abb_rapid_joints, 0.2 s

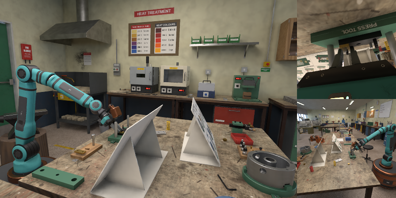R joints 10 4 114 -38 13 44, 812 -163 54, 74 -27 -61, 34 94 0, 23. Base. Camera 996 -1228 445, 0 99 -17, 100 0 2
MoveAbsJ [9.9,3.9,113.8,-38.3,13.2,43.8], vmax, fine, tool0;
g_MoveTo 23.1;
Set_base [0.0,0.0,0.0];

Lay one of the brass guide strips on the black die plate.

MoveAbsJ [9.9,3.9,113.9,-38.2,13.2,43.6], vmax, fine, tool0;
g_MoveTo 34.1;
